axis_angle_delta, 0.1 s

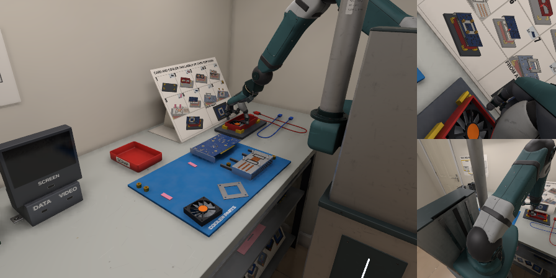R 195 591 52, 18 -3 -98, -2 100 -3, 54, tips 15 0 124, 15 94 125, 6 44 74. Base. Camera -747 20 478, 72 55 -43, 61 -79 2

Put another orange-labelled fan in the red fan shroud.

position: 0.1 -0.1 2.0; rotation: 0.28 0.76 0.58 0.1; gripper: 5.7; thumb: 0.0 -0.3 0.0; index: 0.0 0.2 0.0; middle: 0.0 0.0 0.0
base: 0.0 0.0 0.0
